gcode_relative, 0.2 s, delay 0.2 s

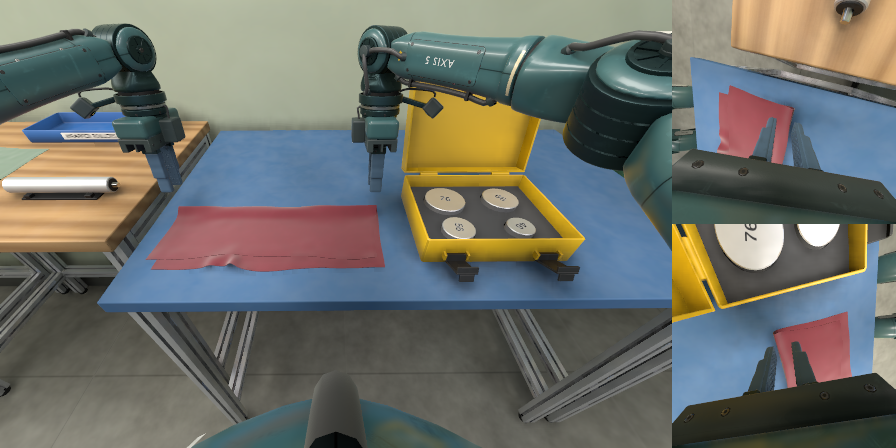R 552 -73 895, -17 -1 -98, -98 0 17, 22. L 549 308 898, -16 0 -99, 99 0 -16, 22. Base. Head 0 42. Camera 112 0 1184, 74 0 -67, 0 -100 0

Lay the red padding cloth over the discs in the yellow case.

T1 G91 G1 X-0.1 Y0.0 Z0.4
